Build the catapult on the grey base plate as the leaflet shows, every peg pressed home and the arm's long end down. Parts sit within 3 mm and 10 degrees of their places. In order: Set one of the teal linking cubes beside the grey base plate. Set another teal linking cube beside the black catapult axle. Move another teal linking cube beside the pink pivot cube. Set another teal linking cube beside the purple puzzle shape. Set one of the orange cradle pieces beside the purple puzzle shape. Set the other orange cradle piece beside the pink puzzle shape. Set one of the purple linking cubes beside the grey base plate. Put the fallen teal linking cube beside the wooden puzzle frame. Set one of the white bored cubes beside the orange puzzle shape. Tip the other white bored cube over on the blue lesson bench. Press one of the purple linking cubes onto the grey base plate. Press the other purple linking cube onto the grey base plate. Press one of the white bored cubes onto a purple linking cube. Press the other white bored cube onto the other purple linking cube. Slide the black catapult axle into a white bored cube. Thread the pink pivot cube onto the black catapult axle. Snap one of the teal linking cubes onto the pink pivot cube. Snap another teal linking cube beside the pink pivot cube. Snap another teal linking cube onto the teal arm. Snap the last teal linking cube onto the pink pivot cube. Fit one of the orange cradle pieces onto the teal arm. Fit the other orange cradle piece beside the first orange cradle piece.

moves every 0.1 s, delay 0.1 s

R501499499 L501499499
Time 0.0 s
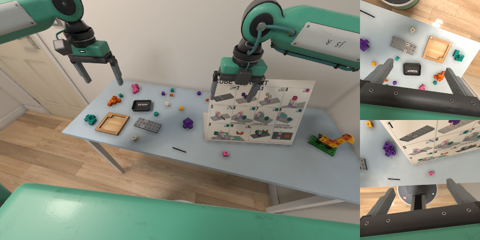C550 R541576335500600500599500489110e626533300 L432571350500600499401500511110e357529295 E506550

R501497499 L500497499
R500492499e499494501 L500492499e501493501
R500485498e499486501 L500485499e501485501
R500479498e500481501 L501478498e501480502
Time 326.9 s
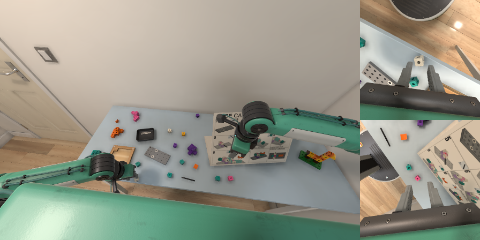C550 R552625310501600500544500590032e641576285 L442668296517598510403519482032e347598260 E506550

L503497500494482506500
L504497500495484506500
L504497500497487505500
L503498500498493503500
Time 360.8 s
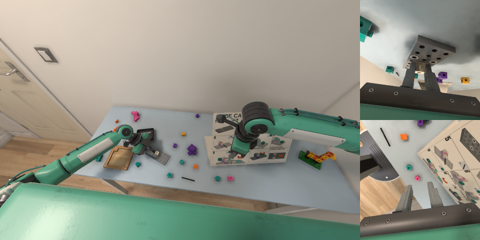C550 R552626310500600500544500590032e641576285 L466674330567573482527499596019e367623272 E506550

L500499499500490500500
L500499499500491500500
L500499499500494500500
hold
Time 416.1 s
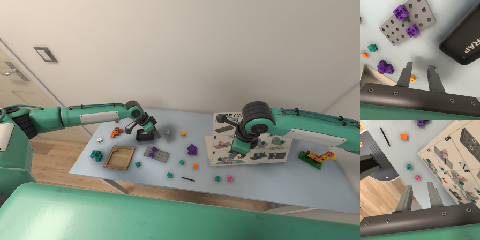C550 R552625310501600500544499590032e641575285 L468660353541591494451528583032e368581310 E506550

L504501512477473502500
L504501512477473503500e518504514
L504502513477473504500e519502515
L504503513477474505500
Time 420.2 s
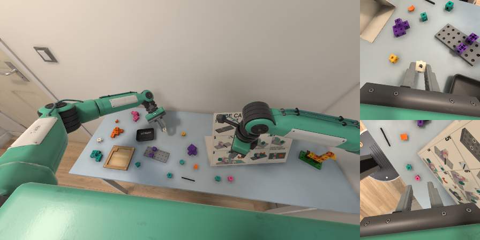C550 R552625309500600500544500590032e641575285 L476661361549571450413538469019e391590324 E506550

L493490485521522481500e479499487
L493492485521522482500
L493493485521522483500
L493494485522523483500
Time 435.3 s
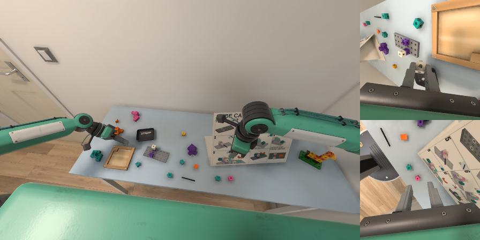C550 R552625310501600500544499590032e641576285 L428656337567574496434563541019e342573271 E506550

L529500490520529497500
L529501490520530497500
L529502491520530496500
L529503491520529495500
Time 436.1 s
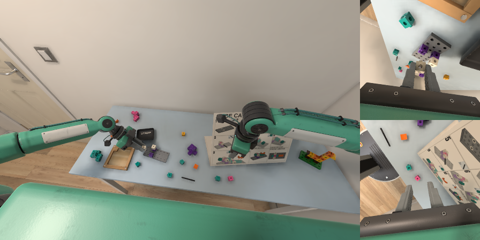C550 R552625310501600500544499590032e641576285 L453658330568571482507519598019e349584282 E506550

L517509494513518495500
L511512496508511496500
L505514498504506498500
L502510498
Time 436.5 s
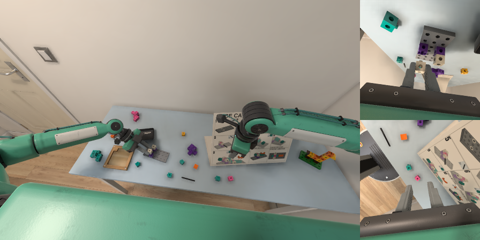C550 R552625310501600500544499590032e641576285 L459663328568570478530502595019e353590286 E506550

hold
hold
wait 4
L499499499
hold
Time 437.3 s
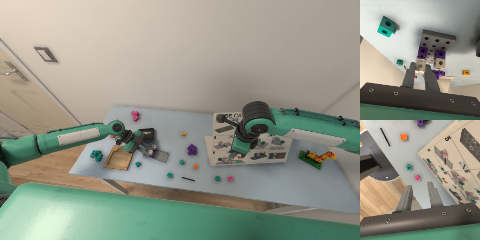C550 R552625310501600500544499590032e641576285 L459665327568570477531501595019e354592286 E506550

L500500499
hold
hold
L500500500501500501500
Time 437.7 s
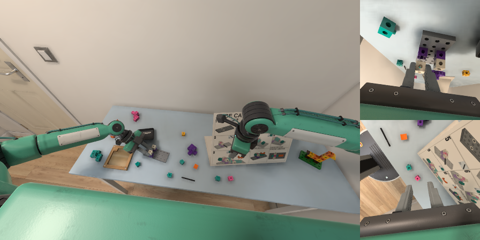C550 R552625310501600500544499590032e641576285 L459665328568570477531501595019e354592286 E506550

L499502500502500502500
L500503500
L500503500
hold
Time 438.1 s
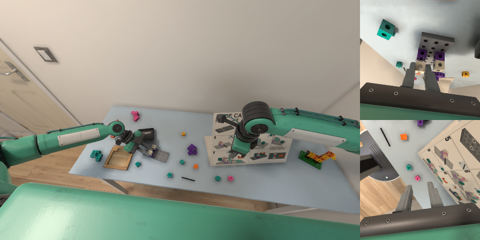C550 R552625310501600500544499590032e641576285 L459666328566572479531500595019e354592286 E506550

L500500499
hold
hold
L501499499500501500500
L501500498499501500500
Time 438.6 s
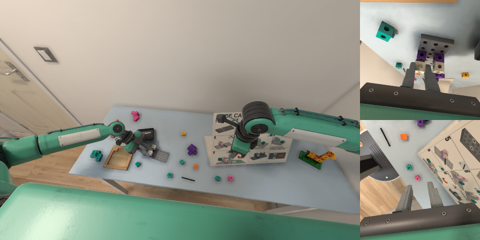C550 R552625310501600500544499590032e641576285 L459667328566572479531500595019e354592286 E506550

hold
L501500499
L500500499
L499500499
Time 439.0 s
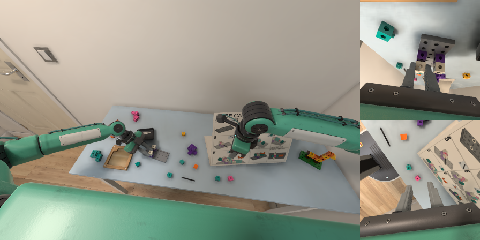C550 R552625310501600500544500590032e641576285 L459667328566571477532501595019e354593287 E506550

hold
L500503499
hold
hold
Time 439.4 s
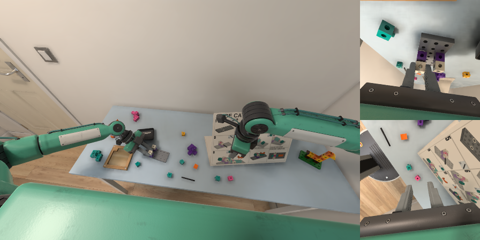C550 R552625310500600500544499590032e641576285 L459667328567571477532501595019e354593287 E506550

L500502499500500500500
hold
hold
hold
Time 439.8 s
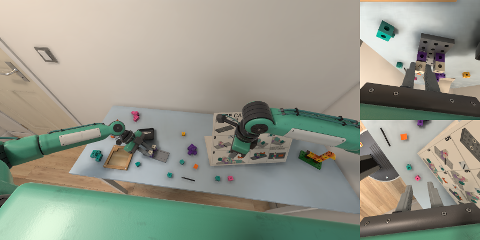C550 R552625310500600500544499590032e641576285 L459667328567571477532500595019e354593287 E506550

hold
L500504499
L501506499501500501500
L501507499
L501508499
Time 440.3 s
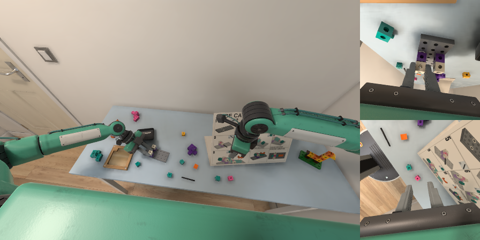C550 R552625310501600500544499590032e641576285 L459668328567571477532500595019e354593287 E506550

L501509499
L501508499
hold
hold
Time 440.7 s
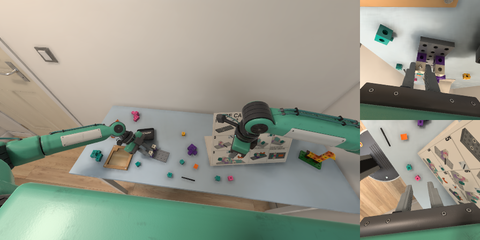C550 R552625310501600500544499590032e641576286 L459669328567571477532500595019e355594287 E506550

L501504499500500501500
L501503499500500500500
L501502499
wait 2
L500501499500500500513
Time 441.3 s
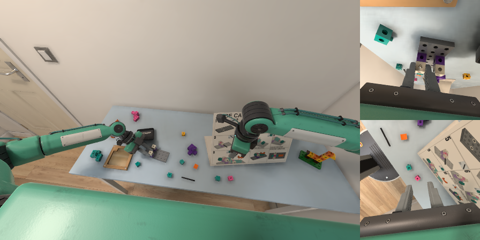C550 R552625310501600500544500590032e641576285 L459669328567571477532500595019e355594287 E506550

L499498500
L494490501
L490481502500499500500e493486497
L495477499494493503500
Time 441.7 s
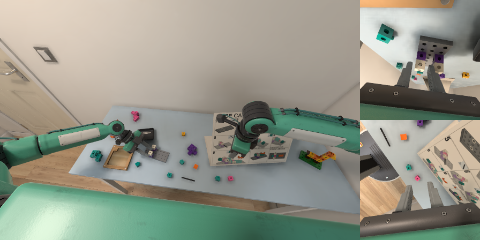C550 R552625310500600500544500590032e641576285 L457666328567571477532500595032e354593286 E506550

L503477495487485506500
L511481492482479507500
L515487490480476508500
L517491489478474509500
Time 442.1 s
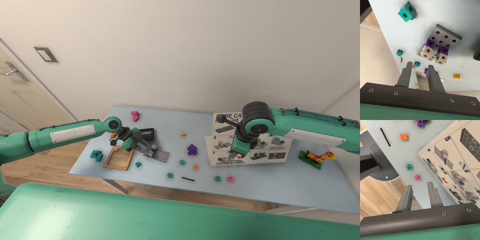C550 R552625310501600500544499590032e641576285 L459658327566572478507522597032e352587286 E506550

L517493488478474509500
L517495488478473509500
L517497488478473509500e506499511
L517498488478473509500
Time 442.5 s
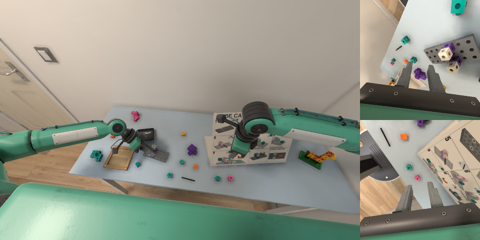C550 R552625310501600500544499590032e641576285 L466655322564574480466551579032e353587288 E506550

L517499489478473509500
L517500488479473509500
L517501488479472508500
L517502488479472508500
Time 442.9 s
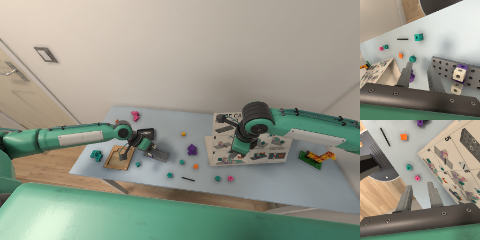C550 R552625310501600500544500590032e641576285 L474655317562576481434564540032e356588293 E506550

L517503488479472508500
L517503489480472508500
L516504489480472508500
L516506488480471508500
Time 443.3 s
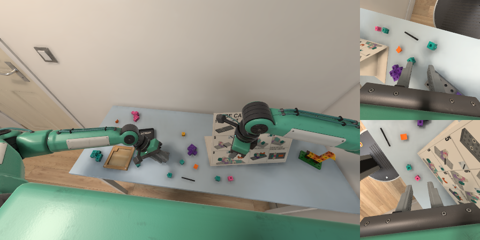C550 R552625310501600500544499590032e641576285 L480657313560578482421560495032e360592296 E506550

L517507488480471508500e513513509
L517507488480471508500
L516508489481471508500
L516510489481471507500
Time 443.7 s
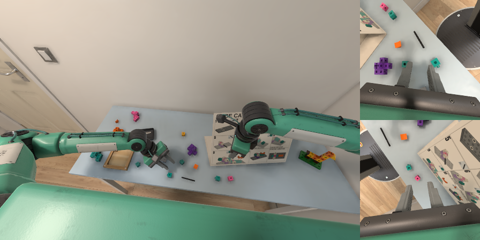C550 R552625310500600500544500590032e641576285 L488660308558580483430538440032e366598300 E506550

L516511489482472506500
L514512490484475506500
L511513492486478506500
L509512493489482504500
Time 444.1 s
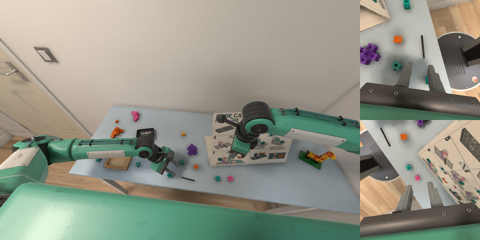C550 R552625310500600500544499590032e641576285 L495665303556581484457512410032e372607300 E506550

L507510494492486503500e508511499
L504506497495492502500
hold
hold
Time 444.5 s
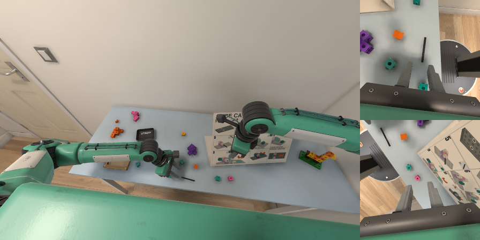C550 R552625310500600500544500590032e641576285 L497669302555582485473500404032e375612299 E506550

L499499499
hold
hold
L507507494499500499500
L514514490498499498500
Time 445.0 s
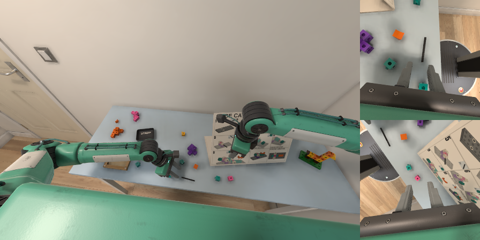C550 R552625310500600500544500590032e641576285 L497669302555582485473500404032e375612299 E506550

L514516491498499499500
L511513493499499500500
L506508496
hold
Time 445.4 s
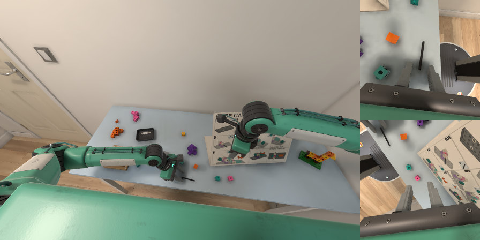C550 R552625310500600500544500590032e641576285 L503675299556581483474498403032e380618298 E506550

hold
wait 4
L499500500
hold
hold
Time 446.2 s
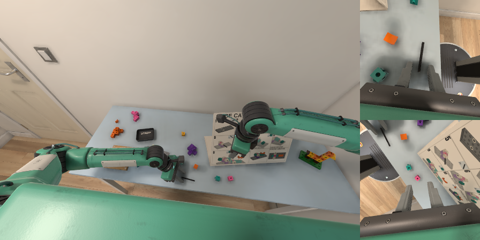C550 R552625310500600500544500590032e641576285 L503676298556581483475498403032e380619298 E506550

hold
L500500499499500499500
L500502499498500499500
L500503499498500500500
L500499499500500500500
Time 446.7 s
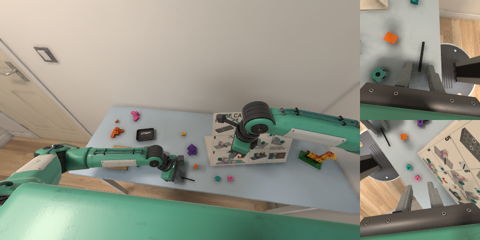C550 R552625310500600500544500590032e641576285 L503676299557580482475497403032e380619298 E506550

L500499499500500500500
hold
hold
hold
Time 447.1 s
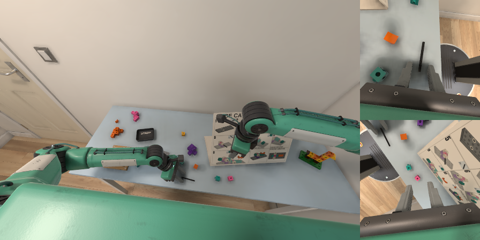C550 R552625310500600500544500590032e641576285 L503676298557580482475496403032e380619298 E506550

hold
L500500499500500500468
L500500498
hold
hold
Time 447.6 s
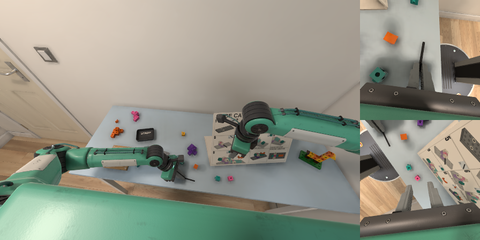C550 R552625310500600500544500590032e641576285 L503676298557580482475496403004e380619298 E506550

R500500499 L500498499
R503507497500498502500 L500489500
R507517495500496506500 L499479500501501500500
R511528492500492512500 L496476500507508498500
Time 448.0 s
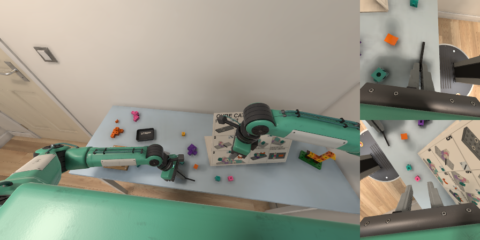C550 R553628309498600500542501591032e642576283 L503673298557580482474496403004e380618298 E506550

R514536490500488518500 L492478499515517496500
R515540489501485522500 L489483500521523495500
R514539489502484524500 L487487501523525494500e486479504
R514538490504484525500 L486490501523525495500e485479503
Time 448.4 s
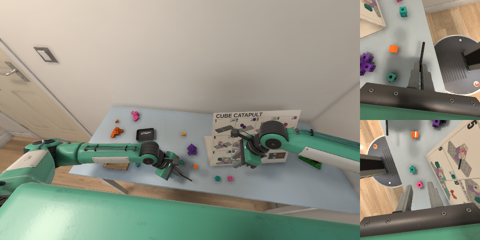C550 R559644305471596497523510597032e652580262 L499665299558580486451521416004e376612300 E506550

R514537490506484526500 L486491501523525496500e486480502
R515537490507486524500 L486492501523526496500
R516537491508488521500 L486494501524526497500
R514531493506492515500 L486495501524526497500
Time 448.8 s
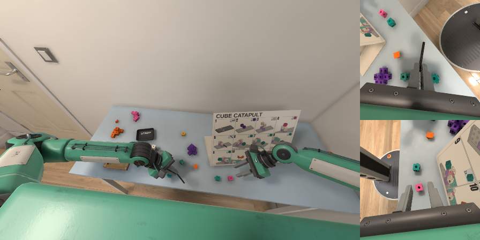C550 R565661301439579494497506600032e657579244 L493661300559580493427550453004e369603300 E506550

R510522495504495509500 L486495501524526498500
R504511497503497505500 L486495501524525498500
R501503498 L486496501524525499500e488482498
L485496500525525500500e489481498
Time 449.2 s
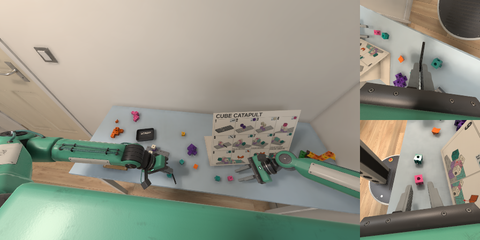C550 R569669299429570493490500600032e657582240 L487660300561579499421561504004e364597299 E506550

L485497501525525500500
L486497501524525500500
L486498500524525501500
L486498501525525502500
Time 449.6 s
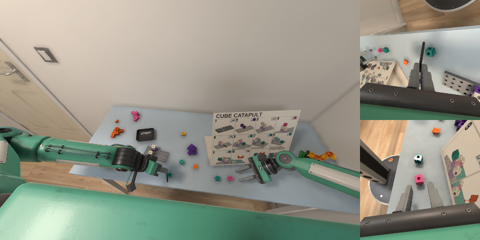C550 R570669299429570493490500600032e657582240 L481658301562578506432550554004e359589297 E506550

L486498501525525503500
L486499501525524503500e492485495
L486499500525524503500
L486499500525524504500
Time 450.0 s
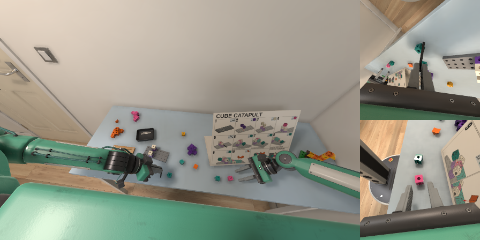C550 R569669299429570493490500599032e657582240 L475658302563577513458519589004e354583293 E506550

L486500501525524505500
L486500501526524505500
L486501501526524505500
L487501500525523506500
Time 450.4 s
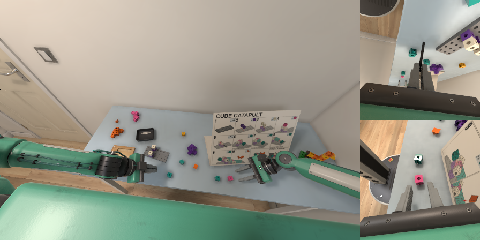C550 R569669299429571493490500599032e657582240 L469658302564575519493480598004e351578289 E506550

L486501501525523507500
L486502501526523507500e493490492
L486502501526523508500e493493489
L486503500526522509500e493498485
